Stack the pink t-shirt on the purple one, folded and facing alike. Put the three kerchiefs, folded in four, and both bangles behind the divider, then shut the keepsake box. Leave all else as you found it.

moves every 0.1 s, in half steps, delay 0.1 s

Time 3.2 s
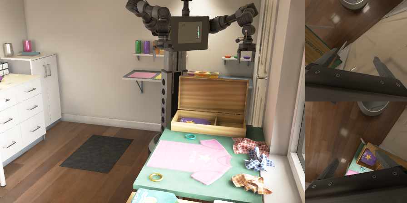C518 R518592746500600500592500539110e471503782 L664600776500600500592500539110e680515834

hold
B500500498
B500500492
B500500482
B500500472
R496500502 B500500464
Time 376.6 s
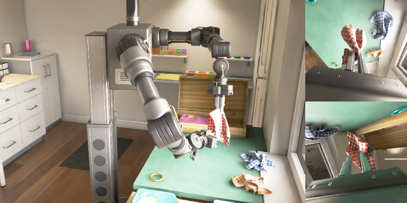C518 R576652581565517574425500566025e511603483 L581626593500598479576486437011e578545667

R510502515
R505500509
R502500502
hold
hold
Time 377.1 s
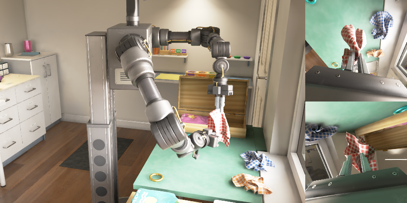C518 R579653585565517574425500566025e513605486 L581626593500598479576486437011e578545667

R500500502500500500495
hold
hold
R500500500500500500495
hold
R500500500500500500495
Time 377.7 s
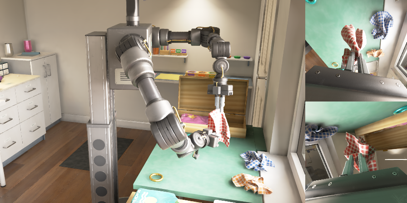C518 R579653585565517574425499566016e513605486 L581626593500598479576486437011e578545667

hold
R500500500500500500497
hold
R500498500500500500497
hold
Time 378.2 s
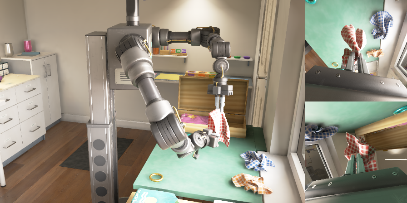C518 R579653585565517574425499566002e513605486 L581626593500598479576486437011e578545667

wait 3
R498500500500500500505
hold
R498498496498498500500 L498500498500498500500
R497492488496496502500 L498500496498496502500
R493484475491492505500 L497500490496494504500
R490476463489490509500 L496502485493492505500
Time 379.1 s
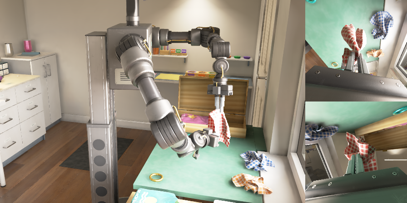C518 R578652584564518575424500565002e513604485 L580626593500598478577486438011e578545667

R488468452485486510500 L492502481493490507500
R486464446482484512500 L492502479491488509500
R487462442482482512500e494410451 L492500479491488509500
R486462446482484512500e493414459 L492502479489488507500
R488460448480484512500 L492500479489486507500
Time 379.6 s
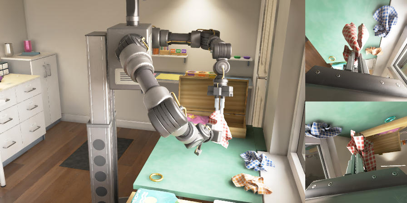C518 R575644572552533578417501555002e511585473 L579627588496596472583488446011e578549668

R489454456478484514500 L492498479489488509500
R490448463476484513500 L492494479491488511500
R494442469474484513500 L492494479489488511500
R495440473472484513500 L492492479489488511500
R497438477472486513500 L494492479488488513500
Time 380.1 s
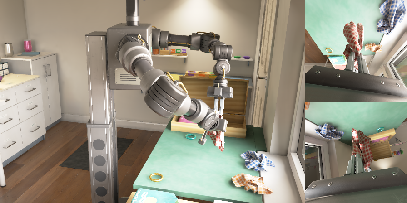C518 R573632561538553576410501544002e509567466 L577626582492592462590490457011e579554669

R497438477472486513500 L494490479488488513500
R496438479470486513500 L494490479487488511500
R498438484470488513500 L492490479487490511500
R499440492468490512500 L492490479487490509500
R500444498468492512500 L492488479487490509500
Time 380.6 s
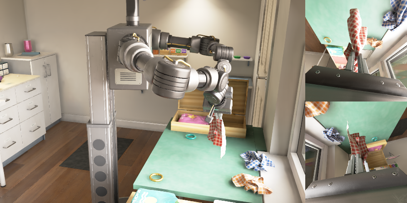C518 R571615554522576562405501532002e516551467 L575624576487586451595496468011e578560672

R500444502469492510500e566440536 L492488479487490509500
R500444502469492510500e566432538 L492488479487490509500
R500446502469494508500 L492490481487492507500
R502454502473496507500 L494492483487494507500
R502466504481496506500 L497494488491494505500
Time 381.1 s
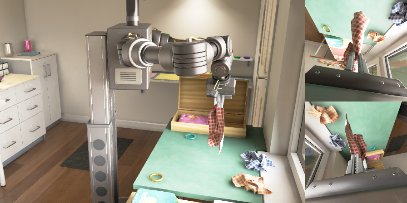C518 R571602554512591540404501527002e531536476 L573621571486579440597499476011e578565674

R502480502489498505500 L497496494
R500492500496498504500 L496498496498498500500
hold
hold
hold
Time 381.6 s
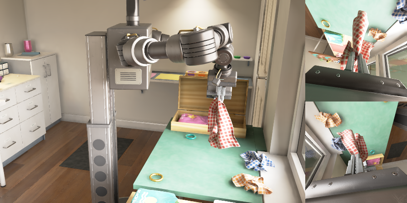C518 R571598554508594533403500525002e534533479 L573620570486577437598500478011e578566674

hold
hold
hold
hold
hold
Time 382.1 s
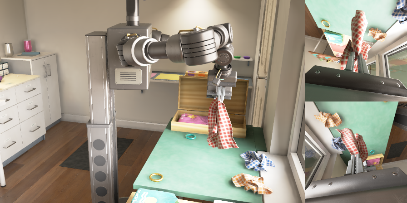C518 R571598554508594533403500525002e534533479 L573620570486577437598500478011e578566674

hold
hold
hold
hold
hold
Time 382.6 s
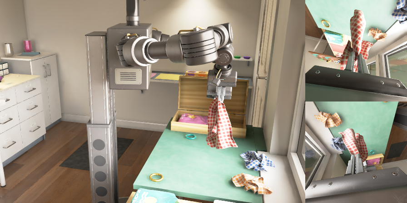C518 R571598554508594533403500525002e534533479 L573620570486577437598500478011e578566674

hold
hold
hold
hold
hold
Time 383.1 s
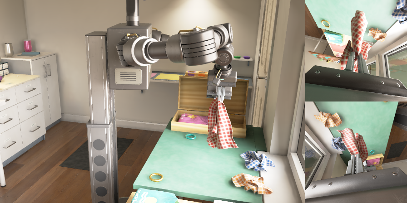C518 R571598554508594533403500525002e534533479 L573620570486577437598500478011e578566674

hold
hold
hold
hold
hold
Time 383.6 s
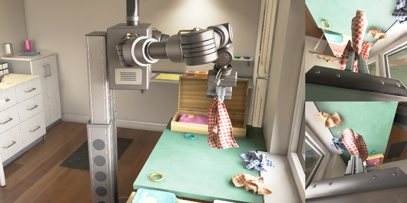C518 R571598554508594533403500525002e534533479 L573620570486577437598500478011e578566674

hold
hold
hold
hold
hold
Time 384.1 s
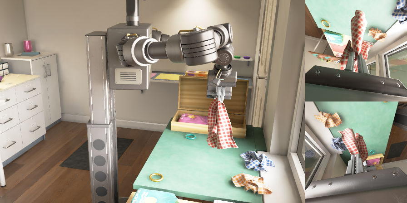C518 R571598554508594533403500525002e534533479 L573620570486577437598500478011e578566674

hold
hold
hold
hold
hold
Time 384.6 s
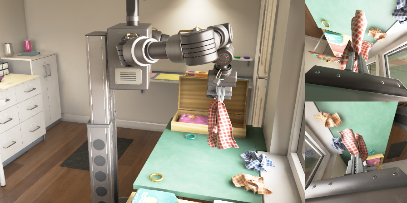C518 R571598554508594533403500525002e534533479 L573620570486577437598500478011e578566674

hold
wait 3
L500498500500500500540
L500498500500500500540
L500498500500500500540
L500500500500500500534
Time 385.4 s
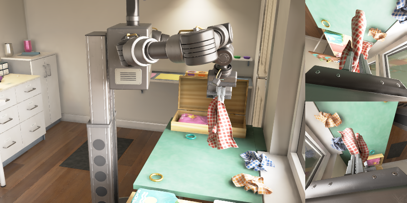C518 R571598554508594533403500525002e534533479 L573620570486577437598500478033e578566674

hold
hold
L500500502
L500498502
L500496504
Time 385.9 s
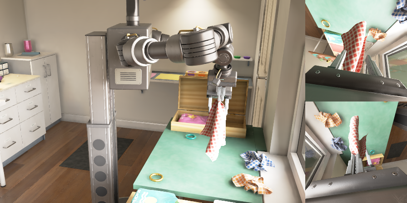C518 R571598554508594533403500525002e534533479 L573620570486577437598500478060e578566674

L501490508
L503484512
L504478519
L505474525
L503484529498496500500
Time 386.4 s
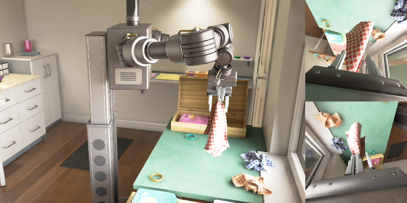C518 R571598554508594533403500525002e534533479 L573617572486577437598500478060e578564677

L496498530494492501500
L491524529492488503500
L487544527488484503500e488556553
L483558524486482500500
L481560522486480500500
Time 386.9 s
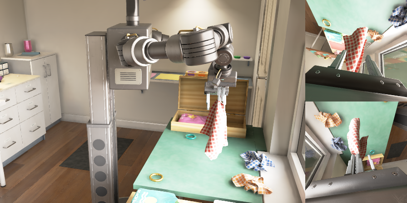C518 R571598554508594533403500525002e534533479 L572619579490573432599500486060e577570688

L478562518486478500500
L479562512484476500500
L479562506482474500500
L480560500482472498500
L480554496482474498500
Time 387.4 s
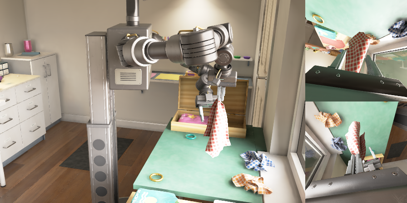C518 R571598554508594533403500525002e534533479 L567635583505563423600500506060e568592699

L484546498486478498500
L490530499490486499500
L494516499494492499500
hold
hold
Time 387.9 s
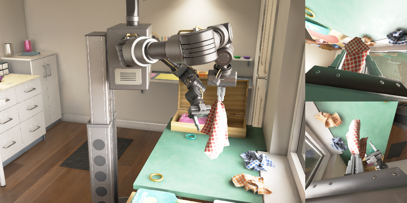C518 R571598554509594533403500525002e534533479 L564645582518555418598500522060e556609704

hold
hold
hold
hold
hold
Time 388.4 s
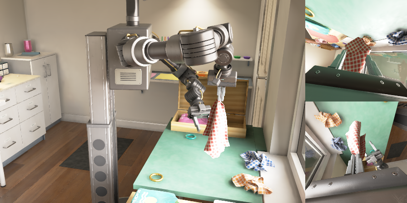C518 R571598554508594533403500525002e534533479 L564645582519554418597500522060e555609704

hold
hold
hold
hold
hold
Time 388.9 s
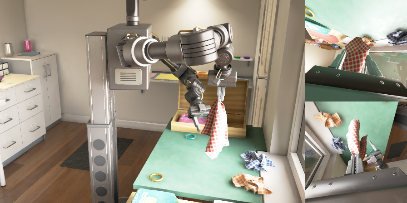C518 R571598554508594533403500525002e534533479 L564645582519554418597500522060e555609704

hold
hold
hold
hold
hold
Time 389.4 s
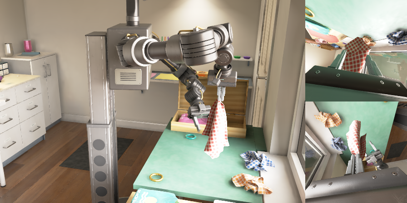C518 R571598554508594533403500525002e534533479 L564645582519554418597500522060e555609704

hold
hold
hold
hold
hold
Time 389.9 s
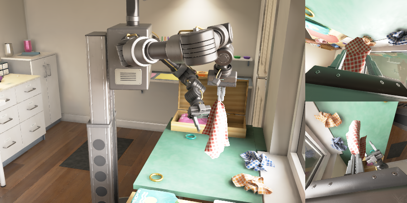C518 R571598554508594533403500525002e534533479 L564645582519554418597500522060e555609704

hold
hold
hold
hold
hold
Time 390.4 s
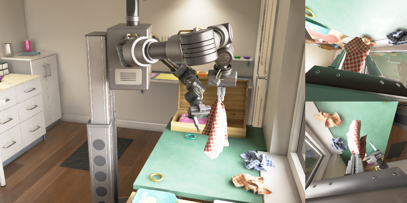C518 R571598554508594533403500525002e534533479 L564645582519554418597500522060e555609704

hold
hold
hold
hold
hold
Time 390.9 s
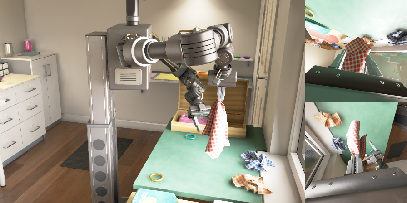C518 R571598554508594533403500525002e534533479 L564645582519554418597500522060e555609704

hold
hold
hold
hold
hold
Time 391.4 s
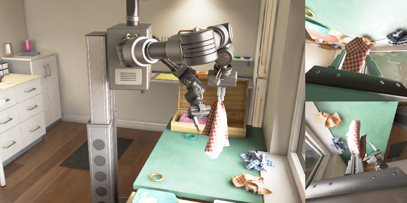C518 R571598554508594533403500525002e534533479 L564645582519554418597500522060e555609704

hold
hold
hold
hold
hold
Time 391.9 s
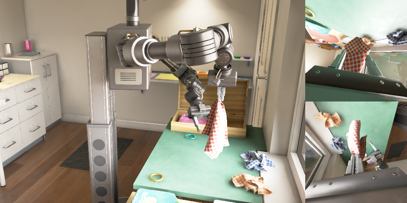C518 R571598554508594533403500525002e534533479 L564645582519554418597500522060e555609704

hold
hold
hold
hold
hold
hold
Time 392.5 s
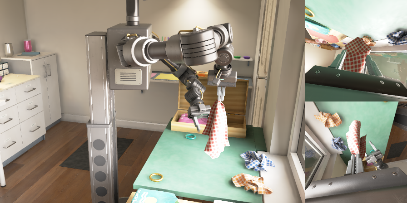C518 R571598554508594533403500525002e534533479 L564645582519554418597500522060e555609704

R500500500500502500500 L500500500500500500494
R500500500500504500500 L502500500500498500500
R502500498500508500500 L504500500498496498500
R505498495500514500500 L504500500496494498496
R507498493498520500500 L506502501494492497500
R507498491498524498500 L508502501492490497500
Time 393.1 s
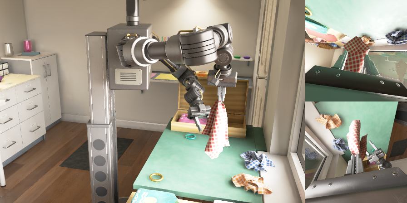C518 R572598553512594532406500535002e534533478 L565645582523552418597500526050e553611704

R507500491500526498500 L508502501492490497500
R509500491500526500500 L508500501492490497500e481516506
R507500491500526500500 L508500499492490497500e481514504
R509500491500526500500 L508502501492490497500
R507500491500526500500 L508502501492490497500
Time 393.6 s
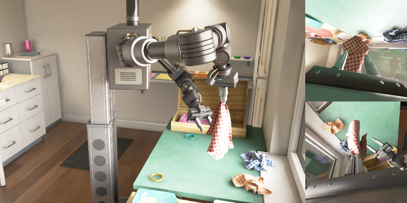C518 R574598551519594529416500555002e533533478 L567646582531546417594499534050e548616706

R507500491500526500500e496484502 L508500501493490495500
R507498491500524500500e496476504 L508500501493488495500
R507498491500524500500e498480504 L508500501494488497500
R507498491500526500500 L508502501494490497500
R507500489500526500500 L510502501492490497500
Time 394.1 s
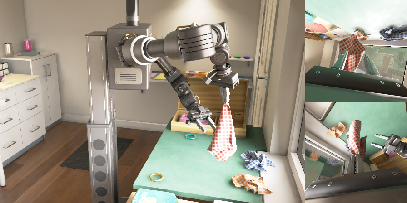C518 R576598548525594524431500572002e532529478 L569646582540541418590499543050e542621705

R507500489500526500500 L510502501492490497500
R507500491500526500500e501482506 L508500501492490497500
R507498491498526498500e501476506 L508502503492490497500
R507498491498524500500e503480506 L508502503492490497500
R507500491500522500500e503488506 L508500503495490495500
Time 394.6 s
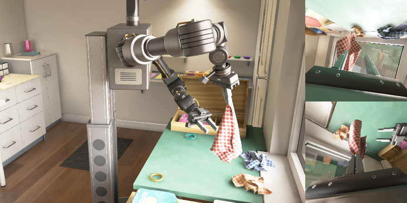C518 R578598546530594517449501586002e533526479 L572646583548534419586500551050e537625704

R507500493500518500500e504494502 L506500501496492498500
R503500494500512500500 L504502500496494498500
R500500498500506500500
L500500500
R500498500500502500500
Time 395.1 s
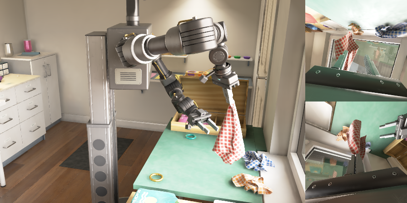C518 R579598545531594514457501590002e533525480 L573647583552531420584499554050e534627703

hold
hold
R500500500
hold
hold
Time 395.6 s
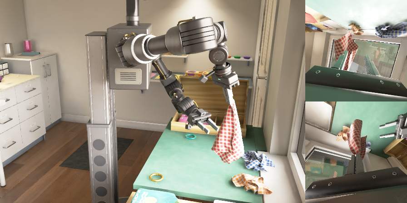C518 R579598544531594514458500591002e533525480 L573646583552531420584499554050e534627703

hold
hold
hold
hold
hold
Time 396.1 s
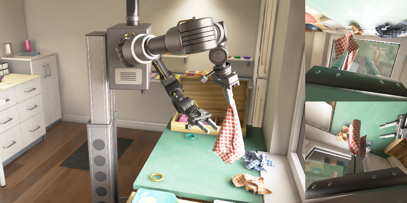C518 R579598544531594514458500591002e533525480 L573646583552531420584499554050e534627703

hold
hold
hold
hold
hold
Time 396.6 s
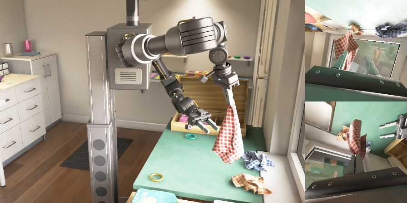C518 R579598544531594514458500591002e533525480 L573646583552531420584499554050e534627703

hold
hold
hold
hold
hold
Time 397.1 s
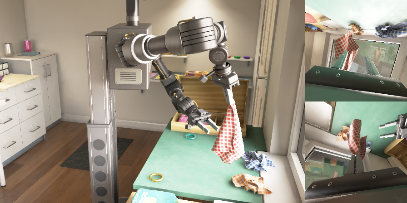C518 R579598544531594514458500591002e533525480 L573646583552531420584499554050e534627703

hold
hold
hold
hold
hold
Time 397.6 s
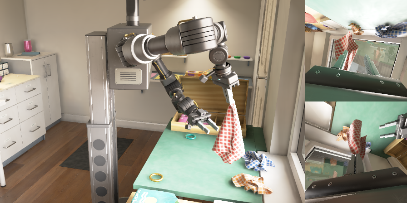C518 R579598544531594514458500591002e533525480 L573646583552531420584499554050e534627703

hold
L500498498500500500494
L501496494
L502492484498498500500
L505490474498496500494
L506486464498494500494
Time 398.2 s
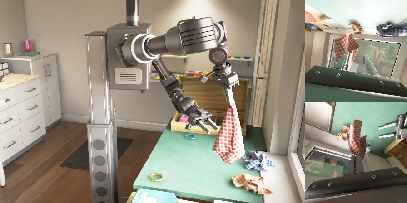C518 R579598545531594514458501591002e533525480 L573645581552530420584500555040e534628702

L507482459498494500494
L507480457498494498494
L509480459498494498494e506502452
L506482462498496500500
L506484468498496500500
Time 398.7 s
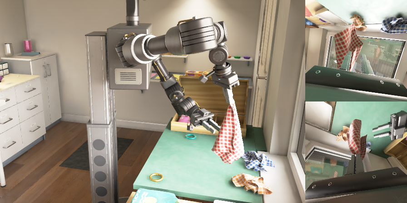C518 R579598544531594514458501591002e533525480 L575641571557528423581500559028e534629690

L504490480
L501496490
hold
hold
hold
L500500498
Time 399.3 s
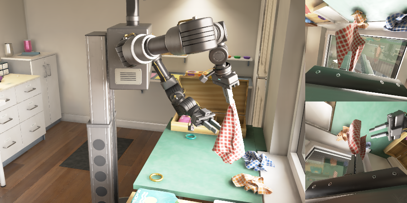C518 R579598545531594514458501591002e533525480 L576639567558528423580500560028e534629685

L502502496
L507504491
L512508487
L514510480
L517510478
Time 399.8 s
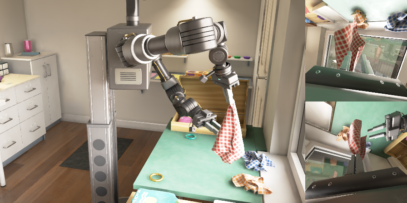C518 R579598544531594514458501591002e533525480 L578641564558528423580500560028e535629682

L517510478
L514508484
L507506489
L505502495
hold
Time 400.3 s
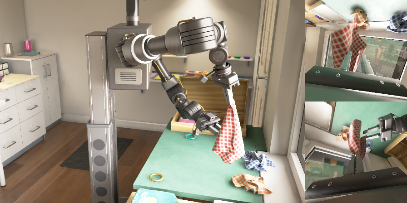C518 R579598544531594514458500591002e533525480 L581643560558528423580500560028e536628678

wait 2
L500500500500500500495
hold
L500500500500500500495
L500500500498500500495
hold
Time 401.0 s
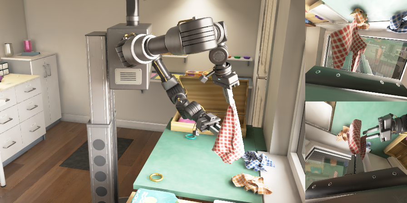C518 R579598544531594514458500591002e533525480 L581643560558528423580500560022e536628678

L500500500500500500495
hold
L500498500500500500496
hold
L500500502500500500497
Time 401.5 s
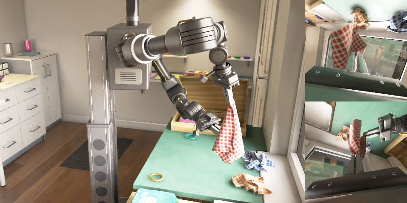C518 R579598544531594514458500591002e533525480 L581643560558528423580500560008e536628678

hold
L500500500500500500497
hold
hold
L500500502500500500505
hold
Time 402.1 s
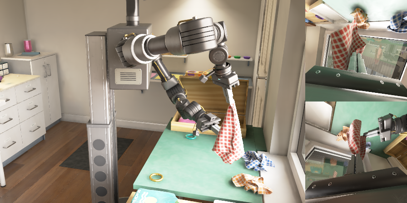C518 R579598544531594514458500591002e533525480 L581643560558528423580500560002e536628678

hold
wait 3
L500498502502500500500
R500502500500498500500 L500496504504502500500
R500504500500494500500 L501492510506508503500
R498506498500490500500 L500490516511514505500
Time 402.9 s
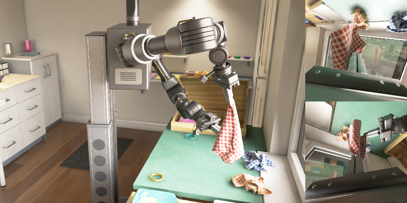C518 R579598544531594514457500590002e533526480 L581642560557529423581500559002e537627679

R498506496500486500500 L501486524517520508500
R498508496500484500500 L501482528519524510500e562452541
R498510496500482500500 L500480532521526511500e566444538
R498510496500482500500 L500480532521526511500e565440530
R498510496500484500500 L500482532521526511500
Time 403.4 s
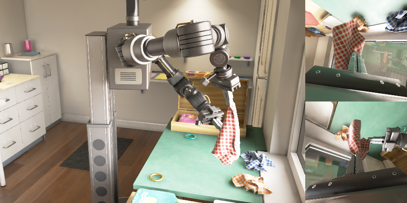C518 R579600544529594518447501585002e531528478 L581639566542542420589498546002e548619687

R498510498500484500500 L500480534523526511500
R496512500500482500500 L500480538523524509500
R494512503500480502500 L499478540525524509500
R491514507500480502500 L497478544525524507500
R490514513498478502500 L499476546528522505500
